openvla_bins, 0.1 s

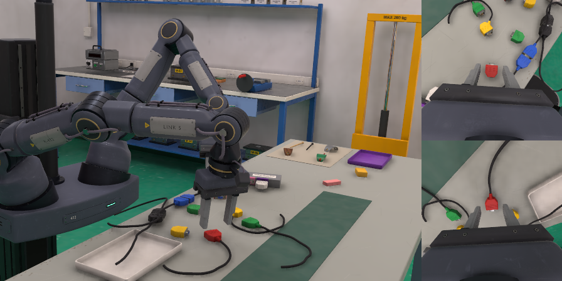R 12 176 1127, -13 92 37, -88 7 -47, 50. L 27 107 1407, 2 90 -44, -100 -2 -8, 50. Camera 480, 4 -97 -23

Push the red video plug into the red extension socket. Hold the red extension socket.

128 132 129 129 128 128 116 128 133 129 128 128 128 116
